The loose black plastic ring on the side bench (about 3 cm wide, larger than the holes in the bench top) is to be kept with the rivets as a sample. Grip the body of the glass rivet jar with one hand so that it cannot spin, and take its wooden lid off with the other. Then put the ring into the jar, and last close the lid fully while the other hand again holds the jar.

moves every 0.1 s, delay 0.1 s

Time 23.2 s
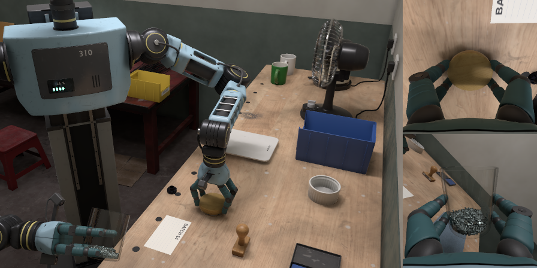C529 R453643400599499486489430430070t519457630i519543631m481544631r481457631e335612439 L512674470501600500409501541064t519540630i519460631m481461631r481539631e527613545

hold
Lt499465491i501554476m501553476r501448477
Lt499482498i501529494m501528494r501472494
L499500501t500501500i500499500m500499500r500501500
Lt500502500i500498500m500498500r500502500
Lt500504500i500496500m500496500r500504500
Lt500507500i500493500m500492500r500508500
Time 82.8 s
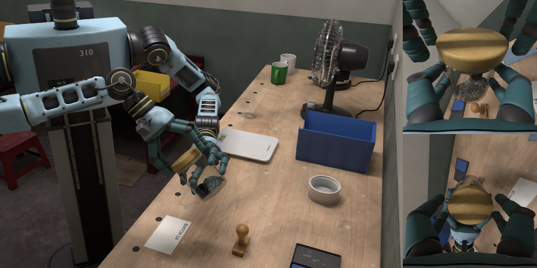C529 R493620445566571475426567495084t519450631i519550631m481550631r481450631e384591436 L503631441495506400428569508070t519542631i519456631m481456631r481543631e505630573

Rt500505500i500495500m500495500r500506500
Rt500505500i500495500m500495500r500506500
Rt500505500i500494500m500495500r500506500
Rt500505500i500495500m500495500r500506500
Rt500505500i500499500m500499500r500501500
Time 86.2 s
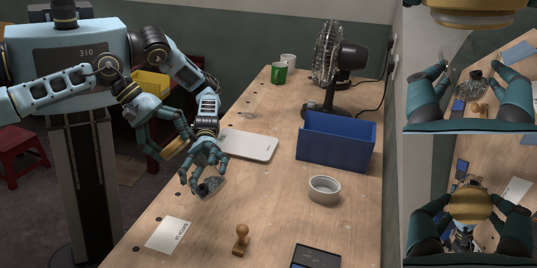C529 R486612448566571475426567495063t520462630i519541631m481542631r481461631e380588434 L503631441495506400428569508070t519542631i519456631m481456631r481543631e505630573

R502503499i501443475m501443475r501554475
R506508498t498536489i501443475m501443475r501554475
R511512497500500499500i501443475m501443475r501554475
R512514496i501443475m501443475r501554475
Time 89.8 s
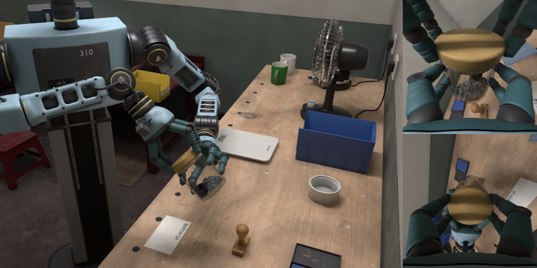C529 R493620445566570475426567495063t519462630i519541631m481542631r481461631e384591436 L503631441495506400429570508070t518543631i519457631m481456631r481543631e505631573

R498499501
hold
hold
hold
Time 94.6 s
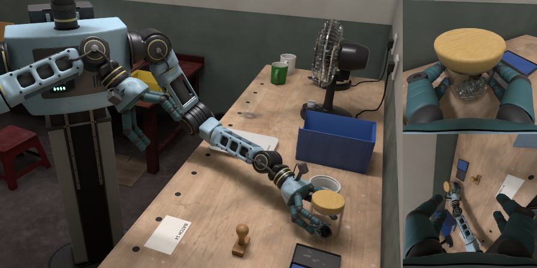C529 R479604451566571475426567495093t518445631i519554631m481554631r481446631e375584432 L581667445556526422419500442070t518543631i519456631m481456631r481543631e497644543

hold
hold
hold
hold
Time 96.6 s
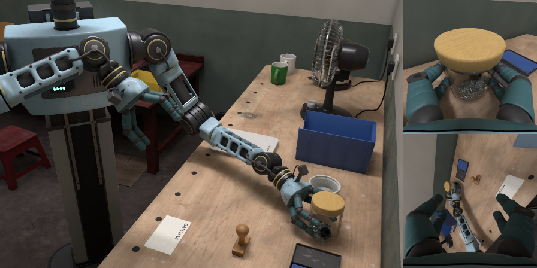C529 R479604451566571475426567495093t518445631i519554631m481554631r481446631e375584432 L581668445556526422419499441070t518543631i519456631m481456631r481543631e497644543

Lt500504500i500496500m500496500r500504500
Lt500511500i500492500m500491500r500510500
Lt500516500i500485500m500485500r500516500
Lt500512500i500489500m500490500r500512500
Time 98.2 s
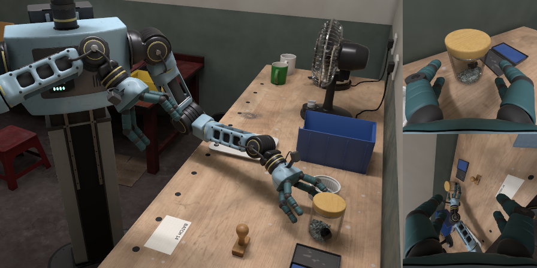C529 R478604451566571475426567495093t518445631i519554631m481554631r481446631e375584432 L574662455552539424418500443100t519558631i519442631m481442631r481558631e490647550

L483468525511500507500e504497509
L486473520509500506500
L489480513506500504500
L494487508
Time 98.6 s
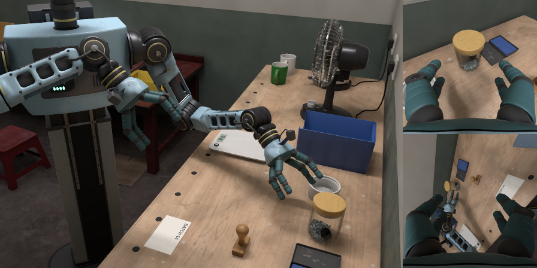C529 R478604451566571475426567495093t518445631i519554631m481554631r481446631e375584432 L568652464548554431418500443100t519558631i519442631m481442631r481558631e490646554

L496493504501500501500
hold
hold
L499499500
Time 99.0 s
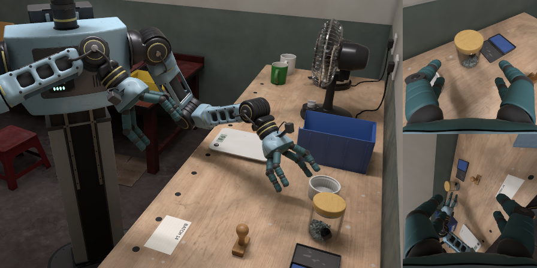C529 R478604451566571475426567495093t518445631i519554631m481554631r481446631e375584432 L566649466547557433418500443100t519558631i519442631m481442631r481558631e491646555

hold
hold
hold
hold
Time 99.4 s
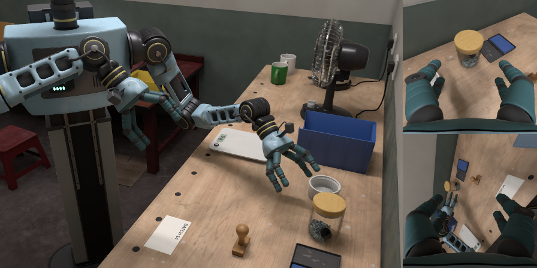C529 R478604451566571475426567495093t518445631i519554631m481554631r481446631e375584432 L566649466547557433418500443100t519558631i519442631m481442631r481558631e491646555

hold
hold
hold
hold
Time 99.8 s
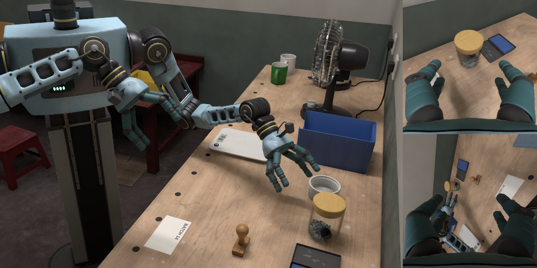C529 R478604451566571475426567495093t518445631i519554631m481554631r481446631e375584432 L566649466547557433418500443100t519558631i519442631m481442631r481558631e491646555

done
